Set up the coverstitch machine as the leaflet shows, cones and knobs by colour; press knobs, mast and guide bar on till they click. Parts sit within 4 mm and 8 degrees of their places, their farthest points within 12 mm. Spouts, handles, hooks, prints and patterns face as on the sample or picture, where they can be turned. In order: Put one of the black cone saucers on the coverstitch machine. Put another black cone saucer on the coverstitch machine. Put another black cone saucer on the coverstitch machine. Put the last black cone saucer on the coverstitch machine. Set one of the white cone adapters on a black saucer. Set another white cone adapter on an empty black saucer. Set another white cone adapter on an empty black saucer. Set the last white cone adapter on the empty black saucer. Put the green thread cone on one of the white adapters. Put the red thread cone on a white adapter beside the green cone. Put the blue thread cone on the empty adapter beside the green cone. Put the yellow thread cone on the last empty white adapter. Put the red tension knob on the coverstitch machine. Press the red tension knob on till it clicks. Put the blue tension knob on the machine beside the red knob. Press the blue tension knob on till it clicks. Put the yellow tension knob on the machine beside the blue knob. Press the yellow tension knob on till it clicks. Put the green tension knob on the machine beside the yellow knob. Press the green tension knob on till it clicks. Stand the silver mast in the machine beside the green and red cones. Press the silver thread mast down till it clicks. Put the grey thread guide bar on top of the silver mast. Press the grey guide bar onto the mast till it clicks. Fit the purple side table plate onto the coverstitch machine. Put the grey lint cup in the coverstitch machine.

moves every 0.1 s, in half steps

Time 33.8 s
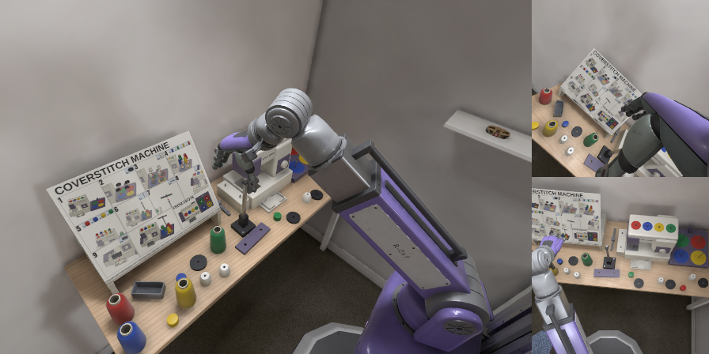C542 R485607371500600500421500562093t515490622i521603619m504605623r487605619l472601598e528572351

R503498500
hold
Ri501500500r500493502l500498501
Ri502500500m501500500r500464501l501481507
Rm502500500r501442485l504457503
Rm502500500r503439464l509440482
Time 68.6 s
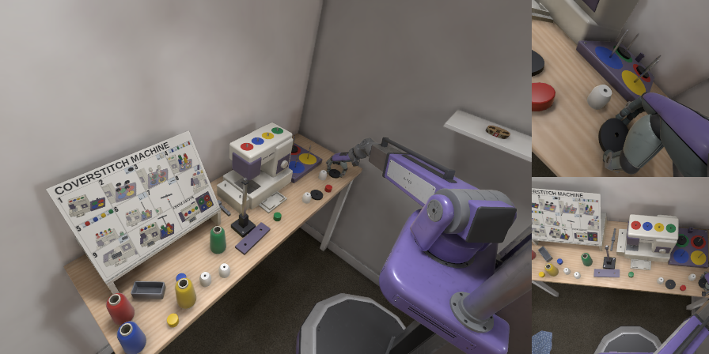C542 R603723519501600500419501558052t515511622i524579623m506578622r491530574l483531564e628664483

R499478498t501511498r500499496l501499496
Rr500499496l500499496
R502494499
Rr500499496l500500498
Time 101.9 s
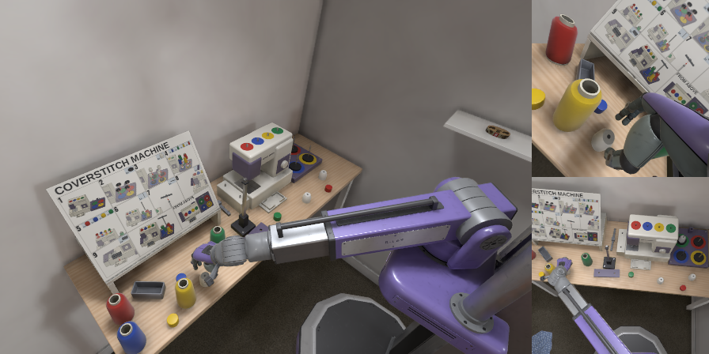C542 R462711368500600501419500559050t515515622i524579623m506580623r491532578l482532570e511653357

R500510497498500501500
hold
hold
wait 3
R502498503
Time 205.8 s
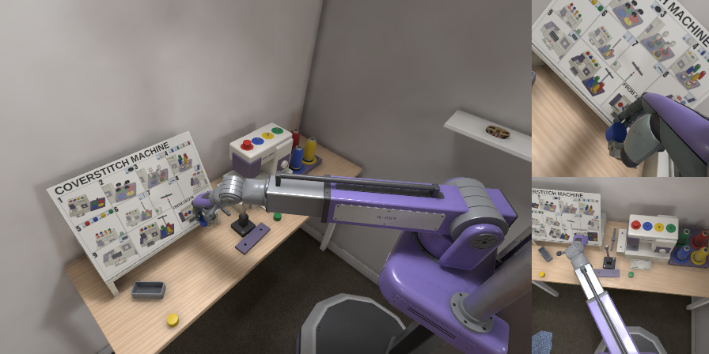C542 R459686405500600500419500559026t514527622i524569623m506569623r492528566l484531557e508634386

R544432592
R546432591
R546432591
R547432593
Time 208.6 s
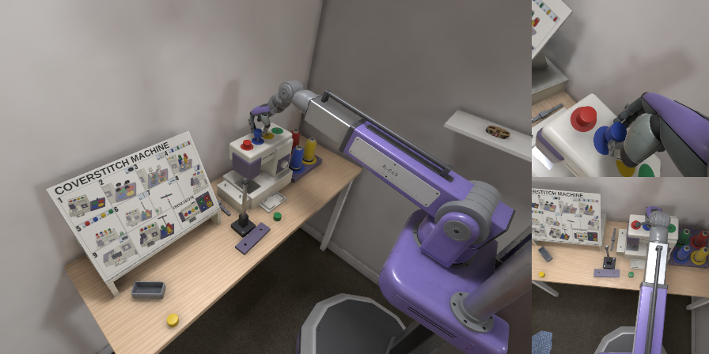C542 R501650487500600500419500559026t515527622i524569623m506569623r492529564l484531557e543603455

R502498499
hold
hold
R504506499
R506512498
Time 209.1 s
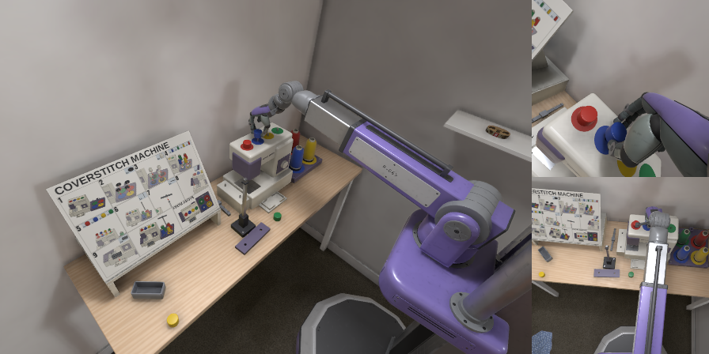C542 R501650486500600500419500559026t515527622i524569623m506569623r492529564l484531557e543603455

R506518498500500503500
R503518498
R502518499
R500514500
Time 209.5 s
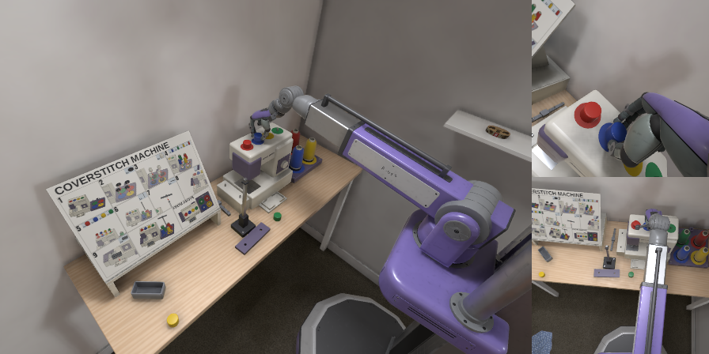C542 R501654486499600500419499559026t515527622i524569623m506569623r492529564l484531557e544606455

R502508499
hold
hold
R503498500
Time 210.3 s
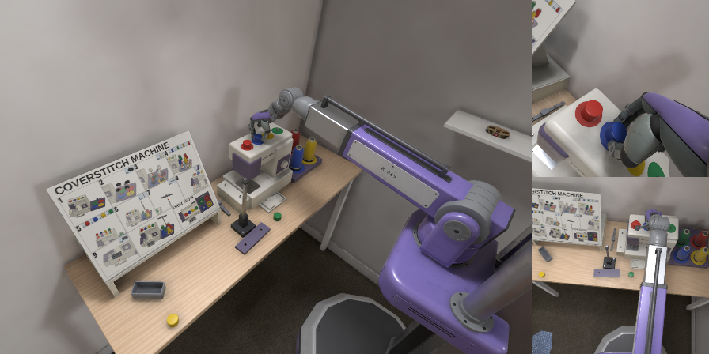C542 R501655486499600500419499559029t515526622i524570623m506570623r493528565l484531557e544608455

Ri500501500m500501500r500500499l501500500
Rt500499500i500501500m500501500l500500501
Ri500501500m500501500r500500499l500500501
R503494500t501495500i500504500m500504500r500500501
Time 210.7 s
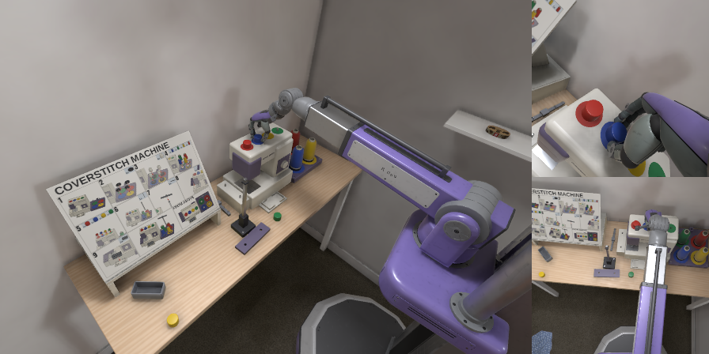C542 R501656486499600500419499559031t515525622i524571623m506571623r493529565l483531557e544608455

R503488500t500495500i500504500m500505500r499501506l499500505
R506478498499500498500m500503500l500499507
R511468494498500497500l499501509
R520470487495500494500r500501503l500501505
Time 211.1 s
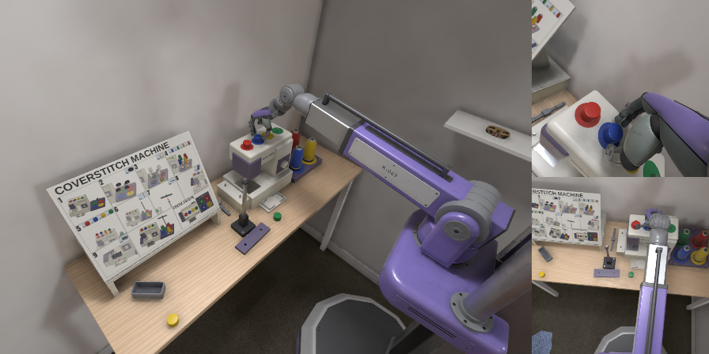C542 R502651485501600499419501559039t515520622i524575623m506575623r492530572l482530564e544605455

R534482478494500489500r500501503l500501503
R534498478494500489500r500501503l500501502
R521510488r499501503l500501502
R508518497r499501503l500501502
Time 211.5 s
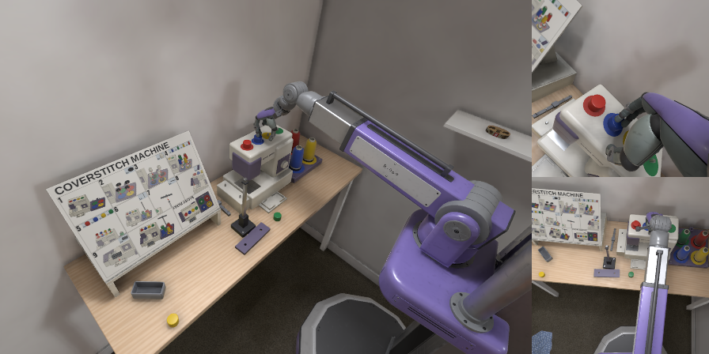C542 R507651482506600496420507559040t515520622i524575623m506575622r491531575l482532567e546602453

R502524499l500501502
R502530499r500500502l500501502
R503532500
R503532500l500500502
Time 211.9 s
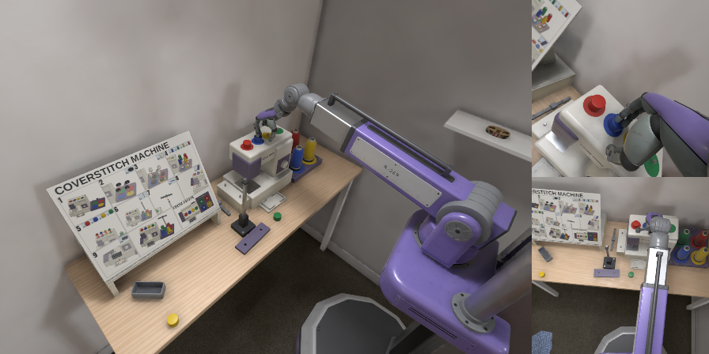C542 R507652482503600498420504559039t515520622i524574623m506574622r491531578l482533569e547604452

Rm500501502l500500502
R503516500
R503492500i500501500
R502480499
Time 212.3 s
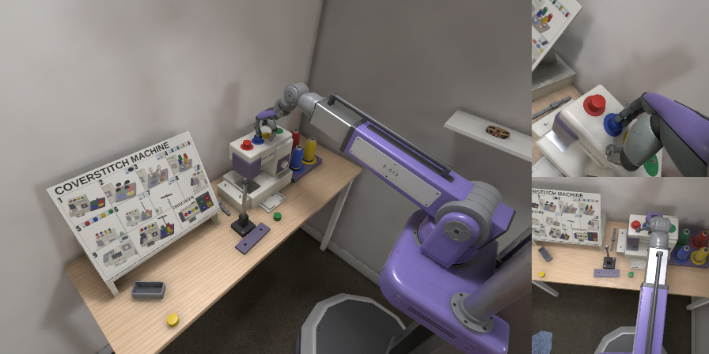C542 R507651482505600497420506559040t515520622i524575623m506575623r491531578l482532570e547603452

R500480500
hold
R503496500m500500499
hold
hold
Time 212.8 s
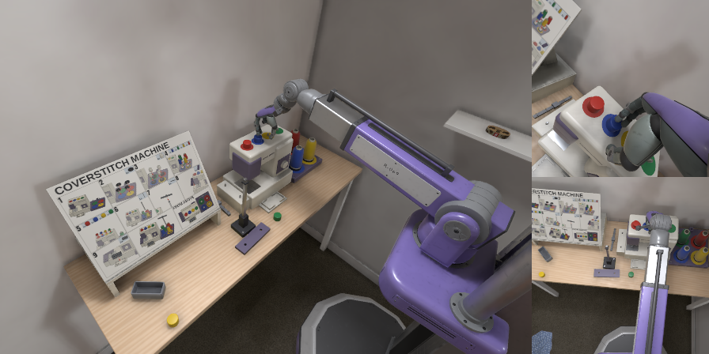C542 R508649482506600496420507559040t515520622i524575623m506575623r491531578l482532570e546601453

hold
R498484494t500498500i500502500m500502500
R492472481
R480472455
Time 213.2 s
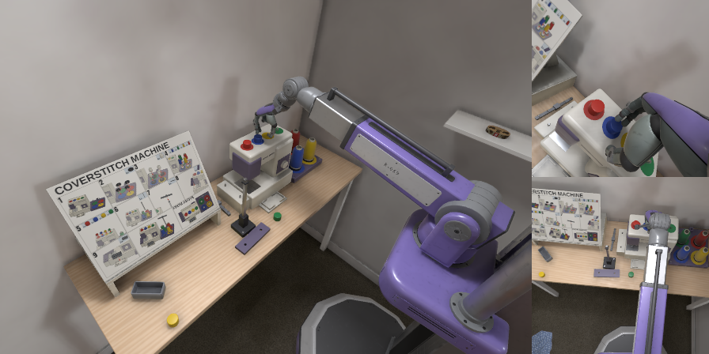C542 R506646480506600496420507559043t515519622i524577623m506577623r491531578l482532570e546598452

R466484430
R456496412501500502500
R451506399
R450512394
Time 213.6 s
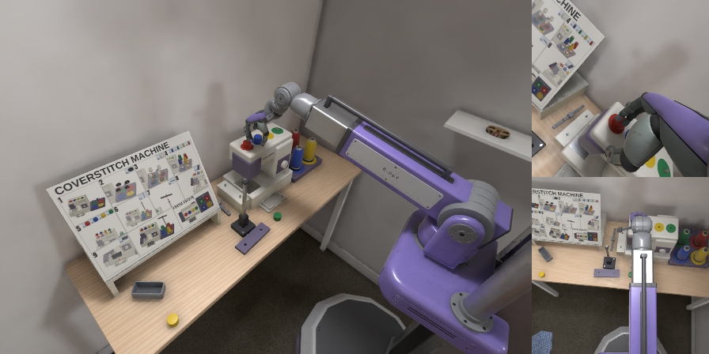C542 R497646462506600497420507559044t515519622i524577623m506577623r491531578l482532570e540598438

R450514394
R450516394500500503500
R450520394
R451524396
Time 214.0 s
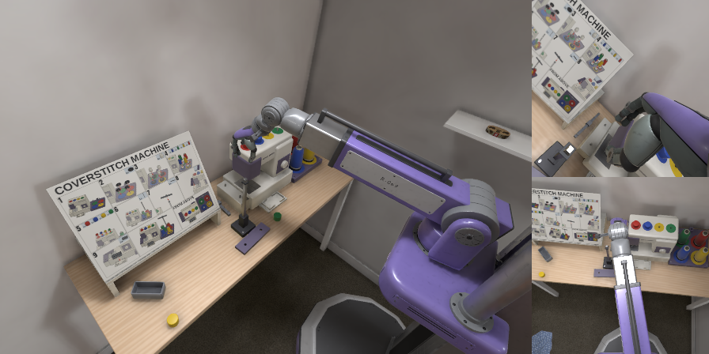C542 R487649442505600497420506559044t515518622i524577623m506577623r491531578l482532570e532601420

R453528397
R454534396
R455538398500500503500
R458544401
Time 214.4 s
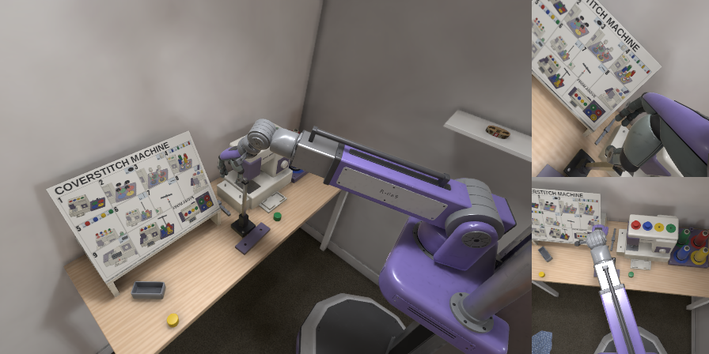C542 R478657421504600497420505559044t515518622i524577623m506577623r491531578l482532570e525607403

R461550401
R462554403
R463556404500500503500
R463556404
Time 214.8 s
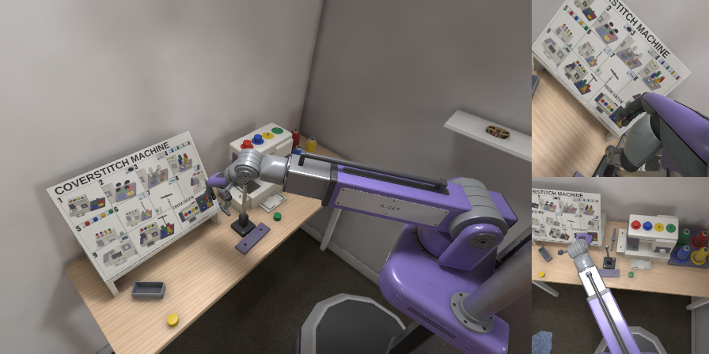C542 R470668402503600498420504560044t515518622i524577623m506577623r491531578l482532570e518615387

R464556406
R463556404501498502500
R463556404
R463554404500498503500
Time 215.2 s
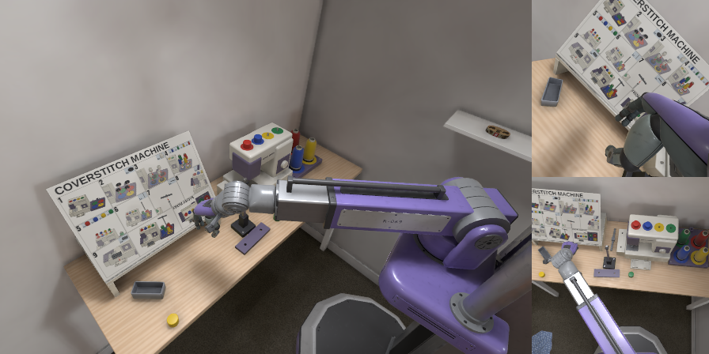C542 R462679383503600499419503559044t515518622i524577623m506577623r491531578l482532570e512625371

R463556404
R463556404500500503500
R463556404
R463558404
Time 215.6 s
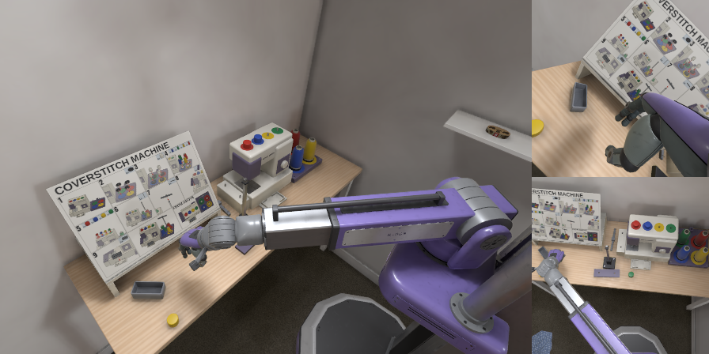C542 R455690364502600499419502559044t515518622i524577623m506577623r491531578l482532570e505635356

R464558406501498502500
R464560406
R464560406
R464564412500500503500
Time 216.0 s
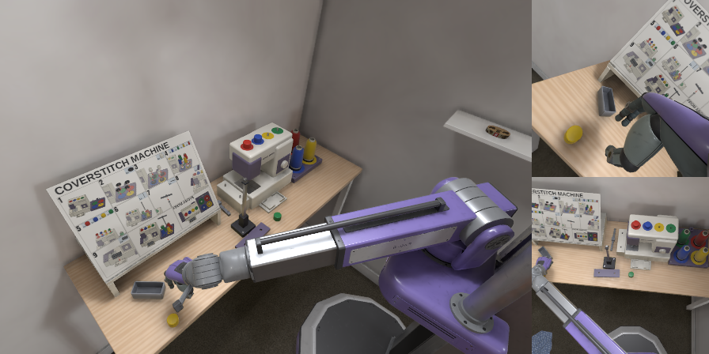C542 R447703346501600500419501559044t515518622i524577623m506577623r491531578l482532570e497646340

R469566418
R477560442
R487552464
R496532485
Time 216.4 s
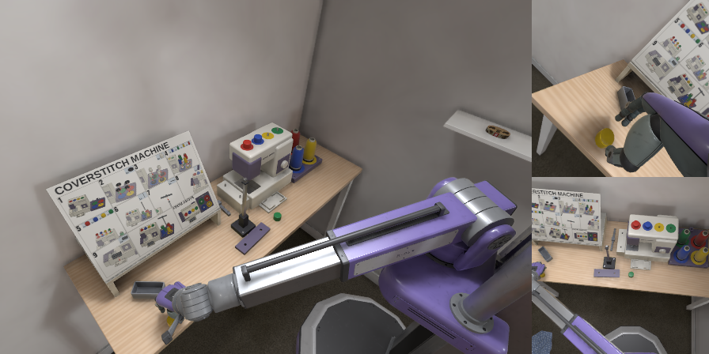C542 R443714335500600500419500559044t515518622i524577623m506577623r491531578l482532570e492657329

hold
hold
R501496502
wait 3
R501496502
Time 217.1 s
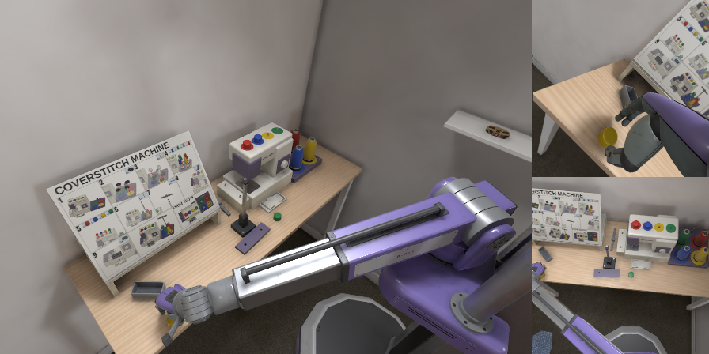C542 R443715335500600500419500559044t515518622i524577623m506577623r491531578l482532570e491658328

hold
hold
R501498502
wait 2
R500514503
R500530503
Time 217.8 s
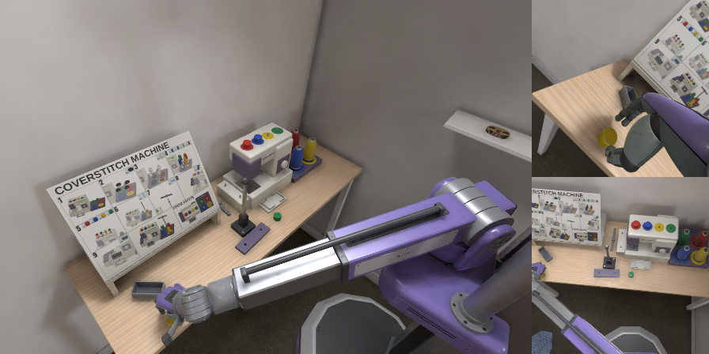C542 R443716335500600500419500559044t515518622i524577623m506577623r491531578l482532570e491659328

R500536503
R501532502t500503500i500498500m500498500
R501522502t500506500i500495500m500495500
R501510502t500509500i500492500m500492500
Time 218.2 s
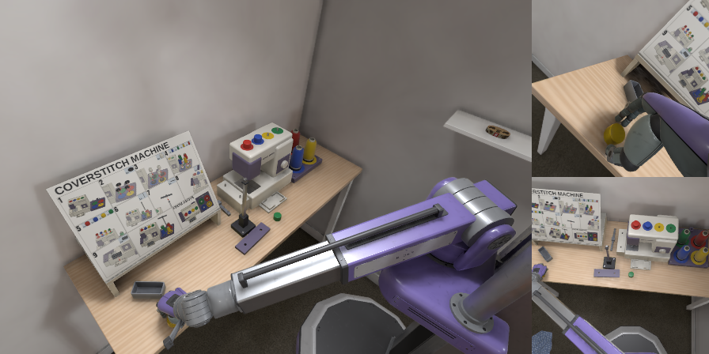C542 R443722336500600500419500559039t515521622i524575623m506575623r491531578l482532570e491665328

Rt500511500i500490500m500490500
Rt500511500i500489500m500489500
Rt501501499i499500500m500500499
Rt501506497i499500499m500499498r500499497l501500499
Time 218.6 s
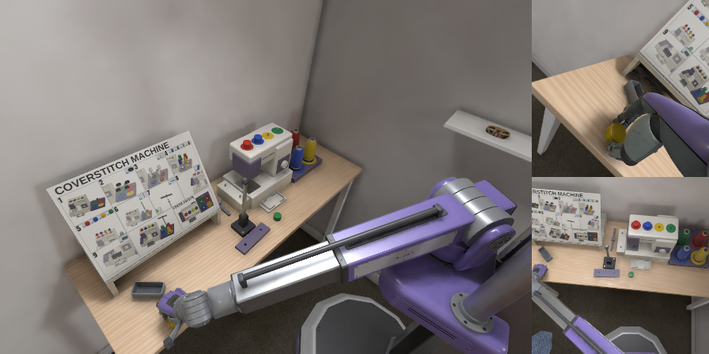C542 R443723336500600500419500559028t515526623i524568624m506568624r491531578l482532570e491665328

Rt502512495i499498498m500498497r500499496l502499496
R501488502t501511496i499496498m500496498r500499496
R502466503t500511497i499492498m500493498r500499496l502499496
R509444518t500509498i499492499r500499496l501499496
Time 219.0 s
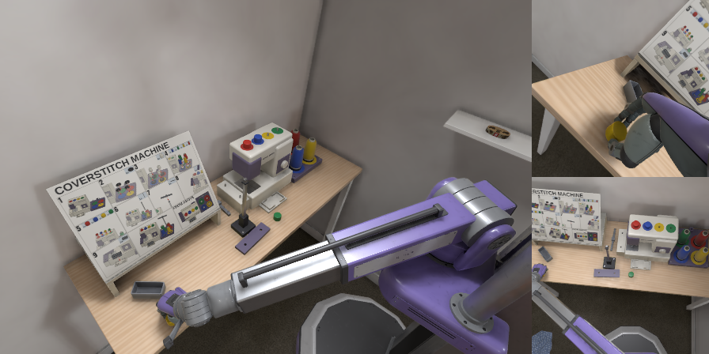C542 R443721336500600500419500559026t516529621i523570622m506570622r491530575l483531566e491663329

R516430543r500499496l501499496
R526426569t500511497r500499496l501499496
R531426588i500494499m500494499r500499496l501500496
R535432597r500499496
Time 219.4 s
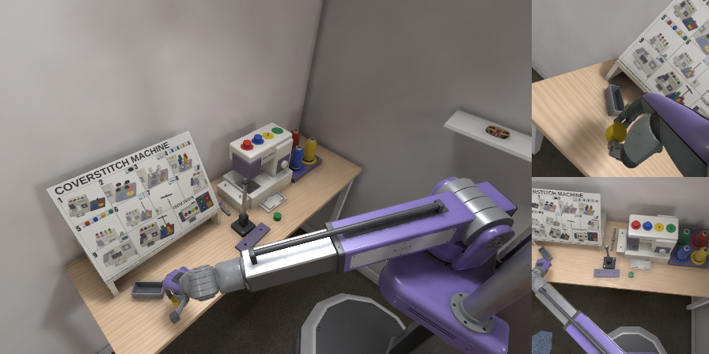C542 R447707347500600500419500559026t515527622i524569623m506568622r492529570l484530560e496651339

R536434601r500499496
R537434603r500500496l500500498
R537436603
R537438606
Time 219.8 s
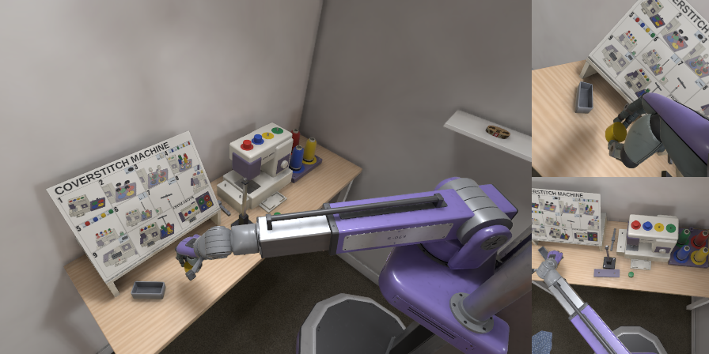C542 R453694367500600499419500558026t515527622i524568623m506569623r492528567l484530557e503640356

R537440606r500500497l500501500
R537438606
R536440604
R536438604
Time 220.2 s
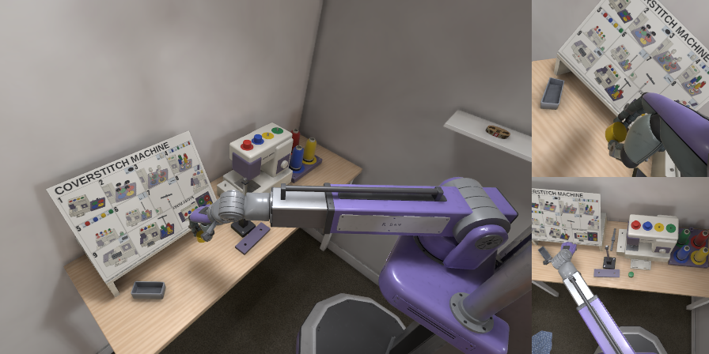C542 R460683387500600499419500558026t515527622i524568623m506569623r492528565l483531556e510630373

R537440606
R537438606
R537438606
R539440604
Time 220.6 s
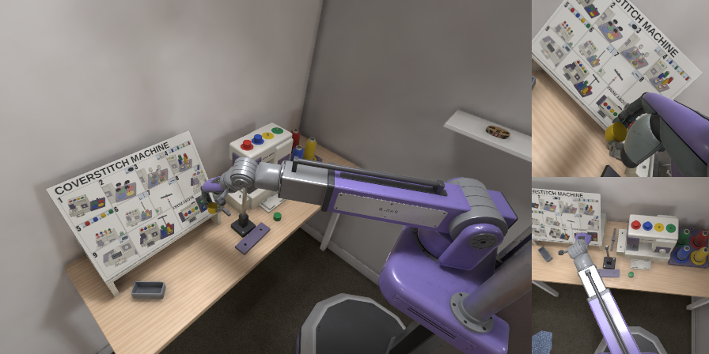C542 R467671408500600499419500558026t515527622i524568623m506569623r492528565l483531556e516621390

R539442604
R542444605
R546446604t502511497r500501498
R552446604
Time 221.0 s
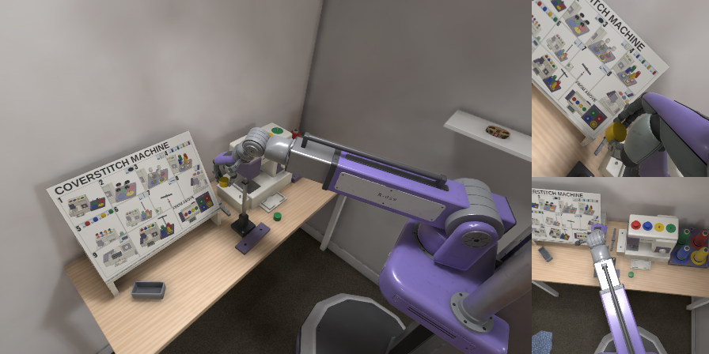C542 R474660428500600499419500558026t515527622i524568623m506568623r492528565l483531556e523612406

R554450605
R557454602
R562460601
R565462602
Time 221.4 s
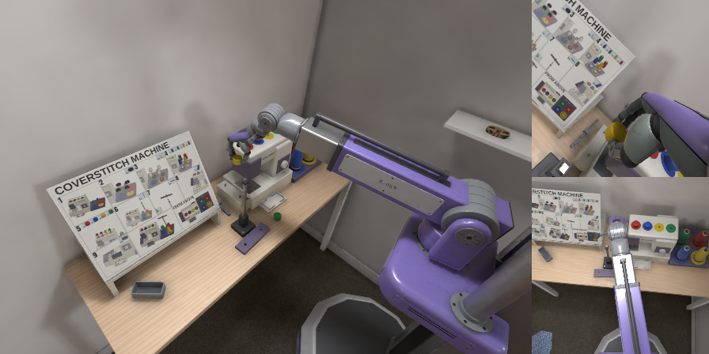C542 R485651448500600500419500558026t516527622i524569623m506568623r492529564l483531556e531604423

R566466603
R564468605
R564472605
R561480607
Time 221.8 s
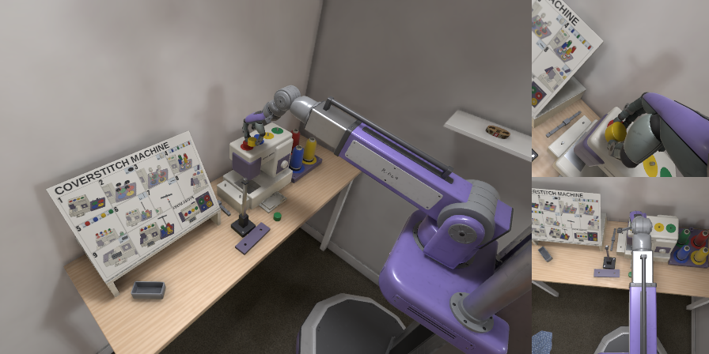C542 R497646469500600499419500558026t516527622i524569623m506568623r492529564l483531556e541599440

R561486610
R555496609
R553504606
R542516586
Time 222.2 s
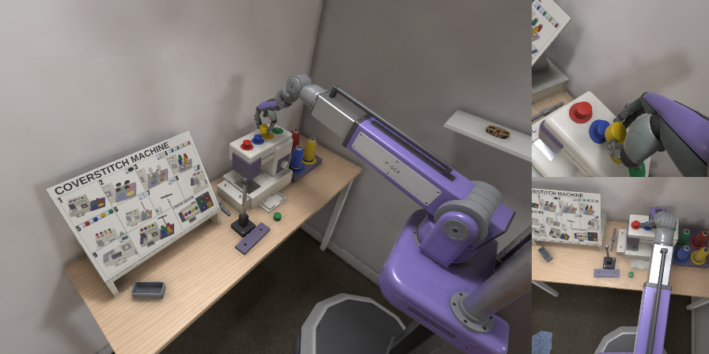C542 R508645490500600499419500558026t516527622i524569623m506568623r492529564l483531556e549598458

R530528558
R518530529
hold
hold
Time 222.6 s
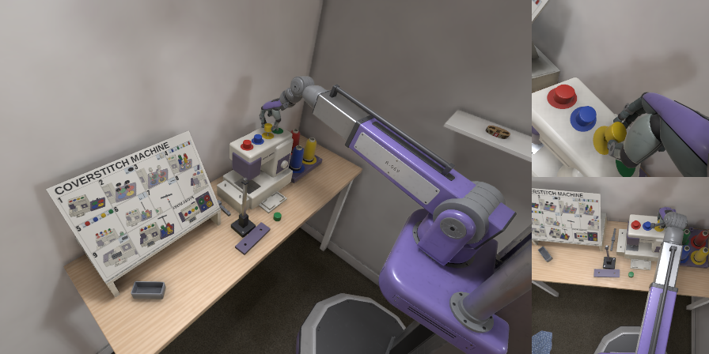C542 R512650498500600500419500558026t516527622i524569623m506568623r492529564l483531556e552602465

R502498499
hold
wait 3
R503500498
hold
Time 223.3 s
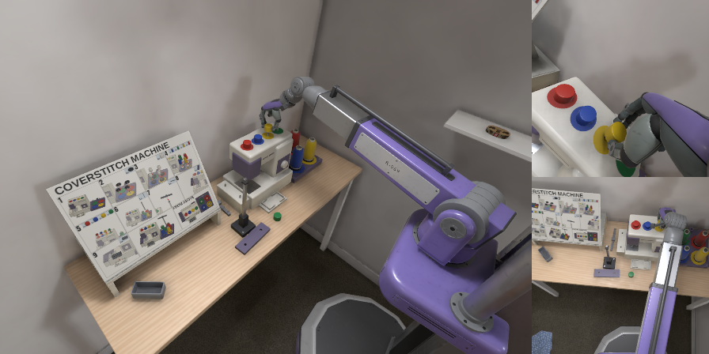C542 R512650498500600500419500559026t516527622i524569623m506568623r492529564l483531556e552603465

R502498499t500511497
hold
hold
R503506498
R505512496
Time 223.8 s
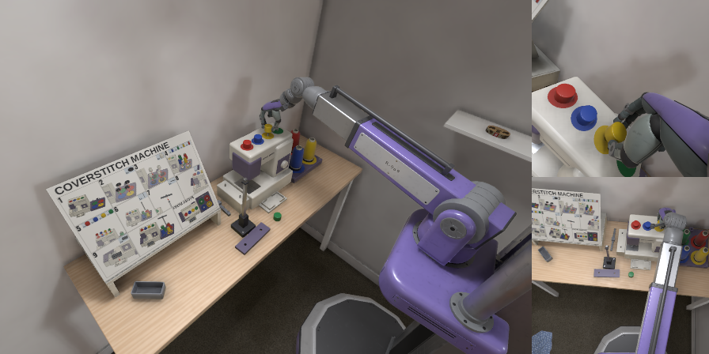C542 R512651498500600500419500559026t515527622i524568623m506568623r492529564l483531556e552603465

R505518496
R503518498
R502516499
R502514499
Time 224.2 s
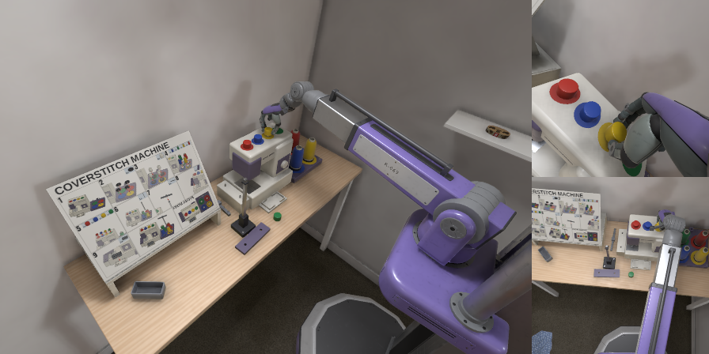C542 R512654497500600500419500559026t515527622i524569623m506568623r492529564l483531556e552606465

R502510499
hold
hold
hold
R503500498t500505499i499497500m500497499r500500499
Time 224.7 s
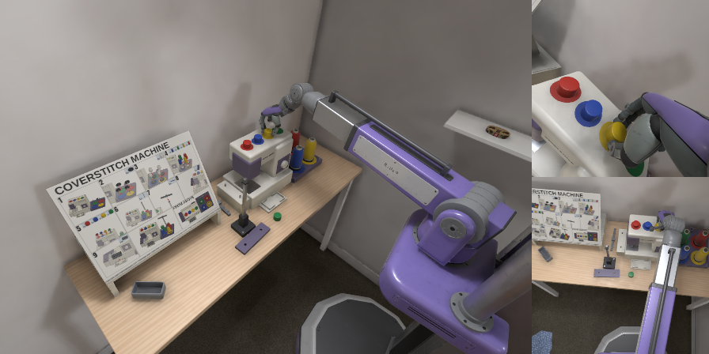C542 R512655497500600500419500559026t515527622i524569623m506568623r492529564l483531556e552607465

R503502498t501500500i500499500m500499500r500500501l501500500
Rt500499500i500501500m500501500r499500500l499500500
Rt500499500r500500499l499500500
Rt500499500i500501500m500501500r500500499l500500501
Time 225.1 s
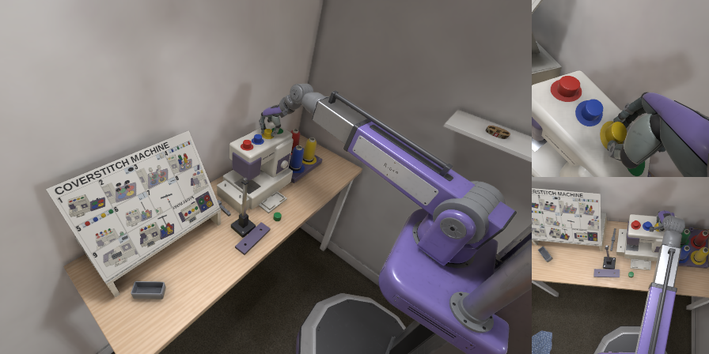C542 R512656497500600500419500559030t515526622i524570623m507570623r492529565l482531556e553608464

R503496500t500499500i500501500m500501500l501500500
R503492500t500496500i500504500m500504500
R504484499
R506474495499500498500i500502500r500500503l500500502
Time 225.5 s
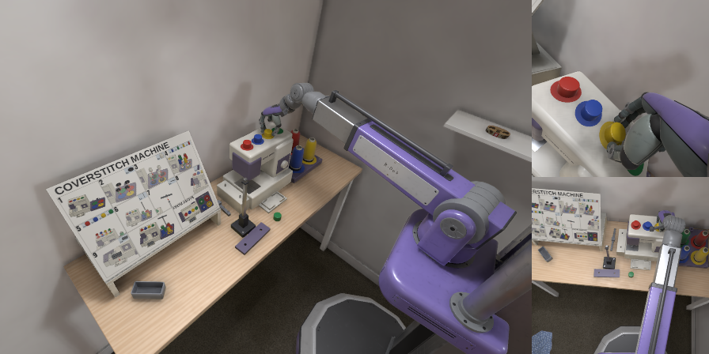C542 R512655497500600500419500559036t515523622i524574623m507574623r492529564l483531556e553607464

R514466489498500497500t500498500r499501505l500500508
R526474482495500494500r500501505l500500510
R537490476494500489500i499500500l500499508
R528506481t500499500i499501500r500501503l500501506
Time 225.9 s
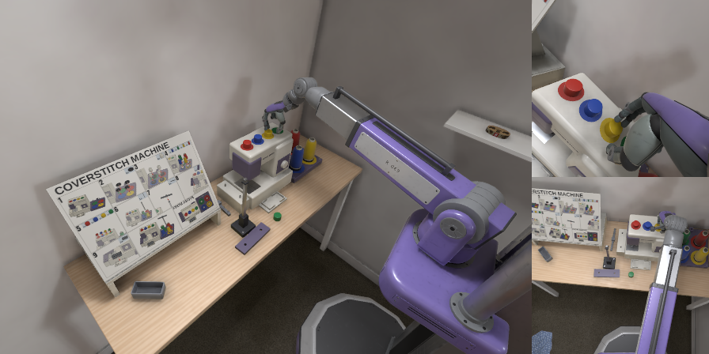C542 R517650494504600497419505559038t515521622i524574623m507574623r492530571l482531564e555602463

R514516492r499501503l500501506
R503522498r499501503l500502504
R502528499r499501503
R503530500r500500502l501501502
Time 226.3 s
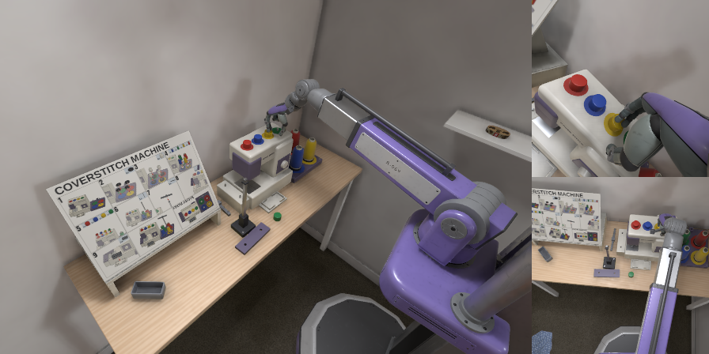C542 R518652493504600498419505559039t515521622i523574623m506574622r491531575l481532569e556603461

R503532500m500501501r500500502
Ri501501500
R503526500
R503504500
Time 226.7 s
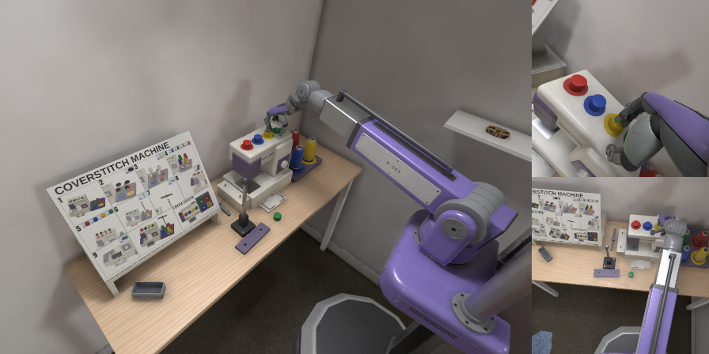C542 R518652493503600499419503559039t515521622i524574623m506574622r491531578l482532570e556604461

R500482500m500501502
R500478500
hold
Rm500499499
